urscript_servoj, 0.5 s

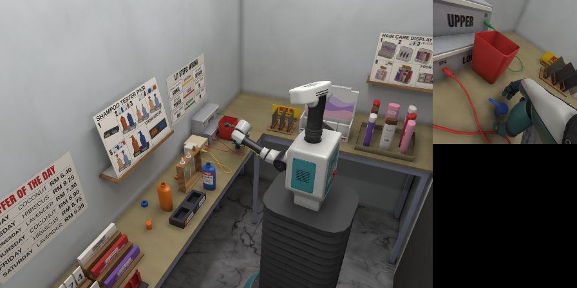R joints 29 13 79 -20 -84 72, 560 -416 36, 19 5 -98, 27 -96 0, 60, tips 15 9 124, 24 84 126, 6 84 125, -10 40 66, -21 39 60. Torso joints 366. Base. Camera -293 1160 1264, 45 -69 -57, -85 -52 -4
servoj([0.5091, 0.2257, 1.3773, -0.3447, -1.4724, 1.2577])
rq_move(95)
set_thumb([0.015, 0.009, 0.124])
set_index([0.024, 0.084, 0.126])
set_middle([0.006, 0.084, 0.125])
set_ring([-0.010, 0.040, 0.066])
set_little([-0.021, 0.039, 0.060])
set_torso([0.366])
set_base([0.000, 0.000, 0.0000])

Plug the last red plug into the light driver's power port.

servoj([0.5011, 0.2225, 1.3638, -0.3485, -1.4520, 1.2677])
rq_move(130)
set_thumb([0.015, 0.015, 0.125])
set_index([0.024, 0.079, 0.126])
set_middle([0.006, 0.079, 0.125])
set_ring([-0.010, 0.040, 0.065])
set_little([-0.021, 0.039, 0.059])
set_base([0.000, 0.000, -0.0004])
